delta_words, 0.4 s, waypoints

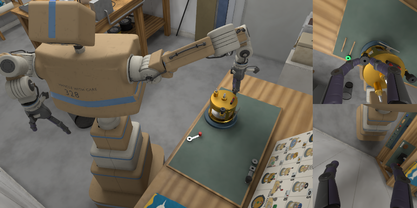R -483 714 543, 0 100 0, 99 0 -16, 126, tips 0 -74 146, 0 74 147. L 325 830 833, 0 100 0, -12 0 -99, 18, tips 0 18 146, 0 -17 146. Base. Camera 999, -6 74 67, 100 8 0

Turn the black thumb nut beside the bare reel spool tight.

R right 0 L right 3 up 1 away 1 cw 43 close 13t500501500i500499500 B500500500
